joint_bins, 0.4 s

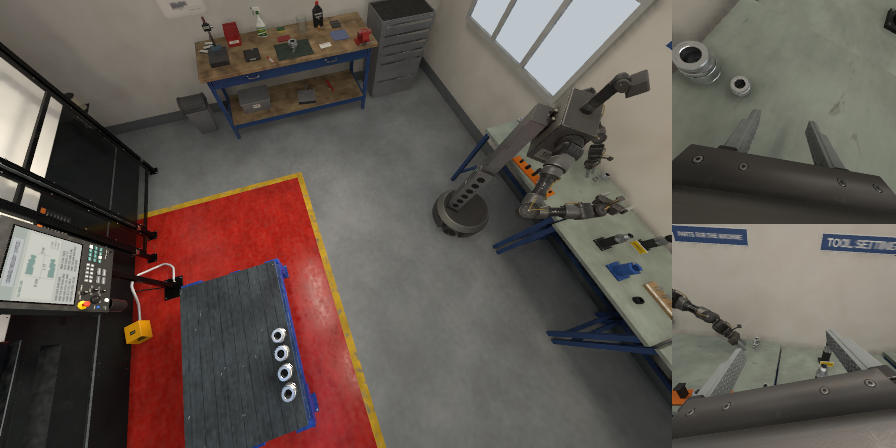R joints -12 60 25 131 -36 17 -123, 449 -314 1291, 60 80 -7, 78 -56 28, 110. L joints 44 51 -79 88 -20 -21 -105, 583 318 891, 56 -28 -78, -43 -90 1, 62. Torso joints 914. Base. Camera -566 -1685 2422, -22 33 -92, 85 53 -1

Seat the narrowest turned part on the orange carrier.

128 128 128 128 128 128 128 255 133 114 139 97 121 108 158 144 128 128 128 128
